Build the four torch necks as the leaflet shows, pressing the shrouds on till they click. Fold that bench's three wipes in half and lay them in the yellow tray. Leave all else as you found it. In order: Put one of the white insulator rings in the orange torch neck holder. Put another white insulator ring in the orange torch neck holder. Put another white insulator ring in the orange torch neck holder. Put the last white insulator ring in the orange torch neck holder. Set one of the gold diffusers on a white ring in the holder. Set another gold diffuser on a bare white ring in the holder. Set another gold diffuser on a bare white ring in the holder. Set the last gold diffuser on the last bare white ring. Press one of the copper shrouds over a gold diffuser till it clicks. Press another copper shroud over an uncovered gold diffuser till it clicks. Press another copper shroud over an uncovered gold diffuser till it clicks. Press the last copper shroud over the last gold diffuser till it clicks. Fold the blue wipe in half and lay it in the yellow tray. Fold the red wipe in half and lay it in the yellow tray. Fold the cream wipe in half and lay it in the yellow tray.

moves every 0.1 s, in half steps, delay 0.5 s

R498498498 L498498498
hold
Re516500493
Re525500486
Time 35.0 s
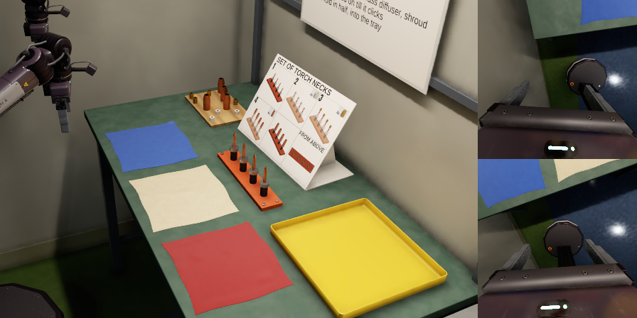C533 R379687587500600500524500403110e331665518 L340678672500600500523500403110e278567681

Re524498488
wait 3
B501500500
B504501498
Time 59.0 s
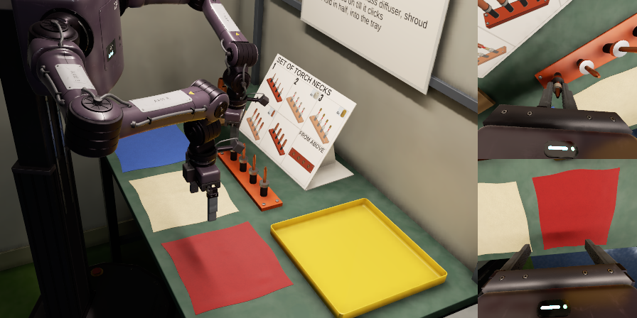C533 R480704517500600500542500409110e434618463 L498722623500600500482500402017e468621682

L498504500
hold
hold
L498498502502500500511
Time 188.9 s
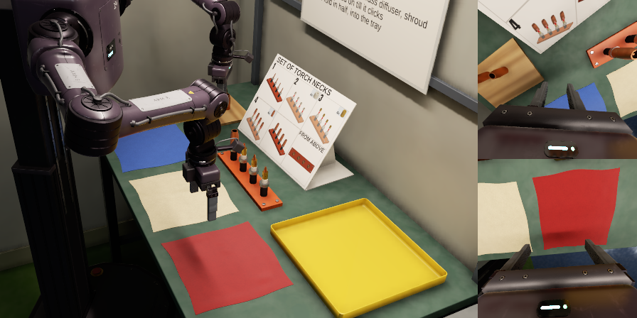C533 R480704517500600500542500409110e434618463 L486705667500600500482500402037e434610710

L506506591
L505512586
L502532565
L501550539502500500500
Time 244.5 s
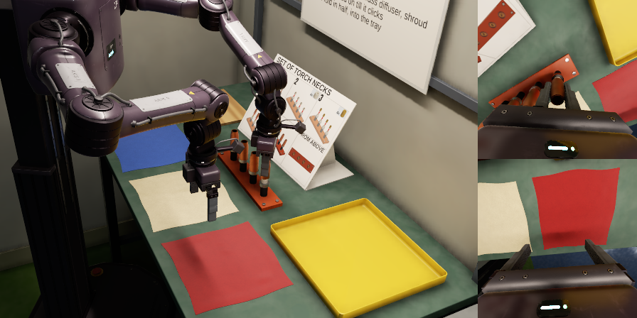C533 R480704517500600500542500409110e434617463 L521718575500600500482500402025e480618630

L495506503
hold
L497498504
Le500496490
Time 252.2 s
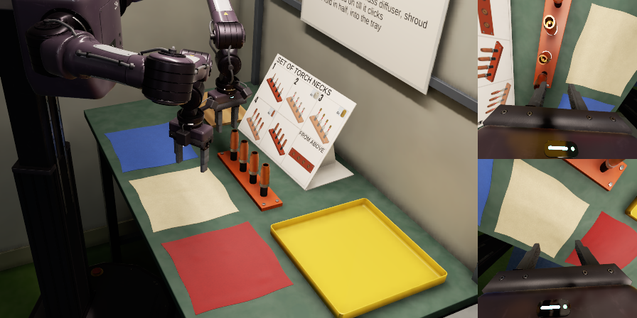C533 R469703561500600500587500450070e465607494 L491703613500600500416500446042e472600676

R484498554500478500500 L454498551500532500500e448512554
R484500552500478500496 L455500549502532500500e449518548
R486500546500480498500 L460500544502530500500
R487498536502484498500 L469498535500524500503
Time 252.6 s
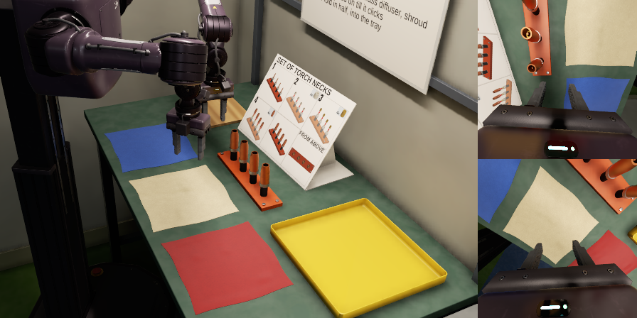C533 R466703574500600500594500466060e470604507 L481703625500600500405500469047e464599688

R492498523502490500500 L478498520500516500500
R496498511500494500500 L486498510502508500500
hold
L498498500500500500503
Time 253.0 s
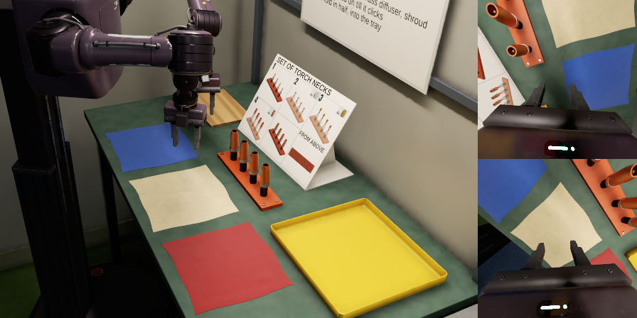C533 R463703586500600499599500483051e473605520 L471704636500600500400500495047e452602700

hold
hold
hold
hold
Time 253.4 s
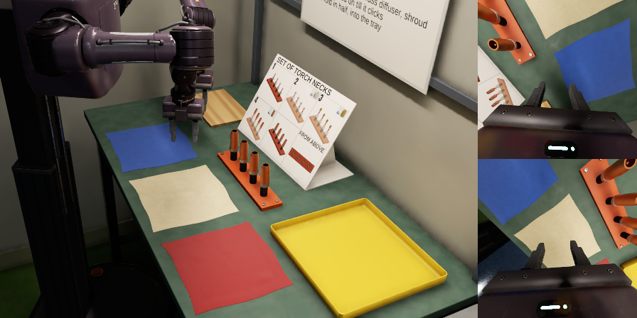C533 R462703592500600499600500492051e473605526 L466704642500600500400500508050e444604705

hold
R498500498
hold
R496500497 L499500496
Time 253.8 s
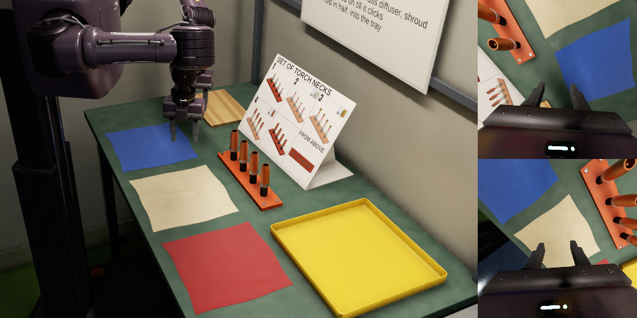C533 R462703592500600500600500492051e473605526 L466704642500600500400500508050e444604705

R497498495
R497498495 L499498496
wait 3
B499500505
B498499516
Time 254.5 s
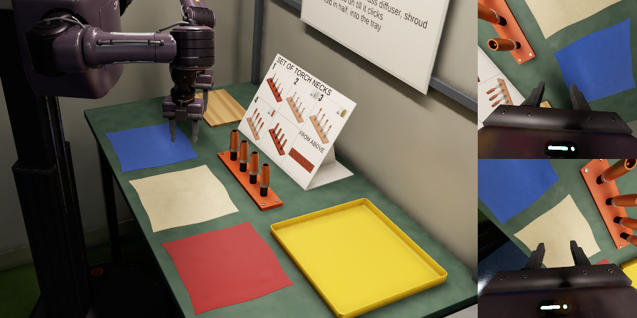C533 R462703592500600500600500492051e473605526 L466704642500600500400500508050e444604705

B496497531
B493496544
B491496555
B490496563
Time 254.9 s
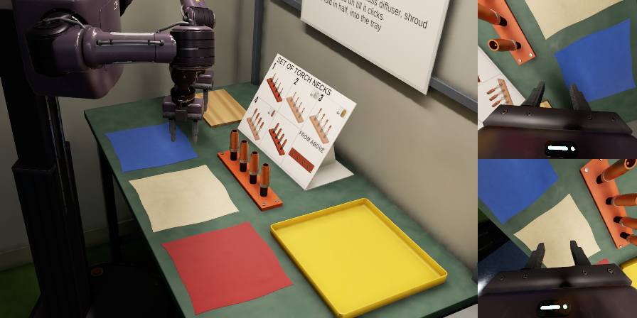C533 R462703592500600500600500492051e473605526 L466704642500600500400500508050e444604705

B490495568
B490494571
B490494570
B490495566
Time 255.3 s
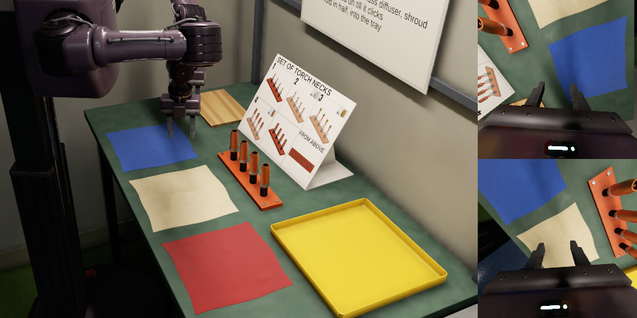C533 R458703599500600500600500503051e476605533 L457704649500600500400500497050e432604709

B491496558
B493496547
B495497536
B497498522
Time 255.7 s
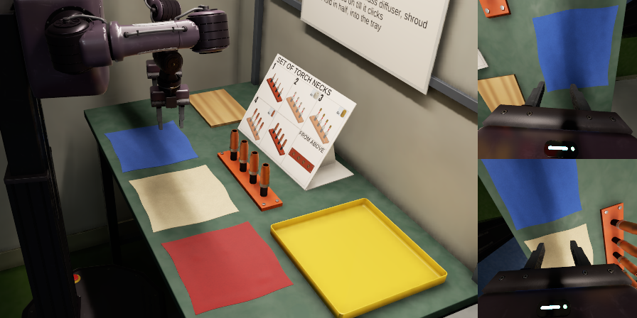C533 R449703612500600500597500524051e480605551 L437704661500600500403500476050e401604714

hold
hold
hold
hold
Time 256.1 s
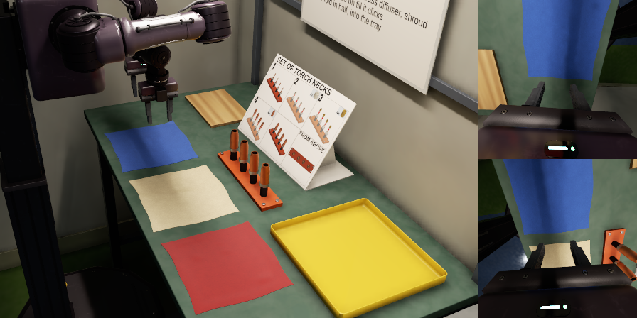C533 R439703621501600500592500540051e481605567 L420704667500600500408500460050e373604713

hold
R496510497 L496510497
R499524496 L498524498e506518501
R501548496 L501546496e512532502
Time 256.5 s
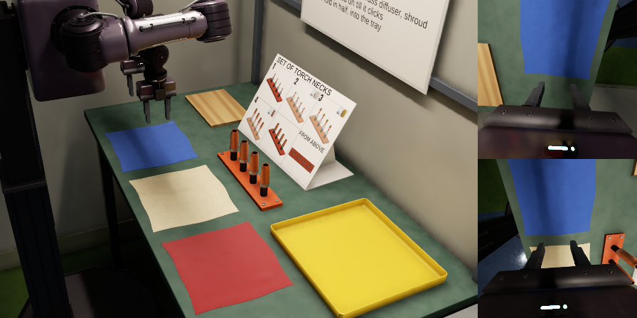C533 R439703622500600500591500542051e481605570 L418704668500600500409500458050e368604712

R502570498 L501568496e516542501
R500586498 L499584496e525542498
R499594496 L498592498e530546493
R497588495 L498588498e524550492
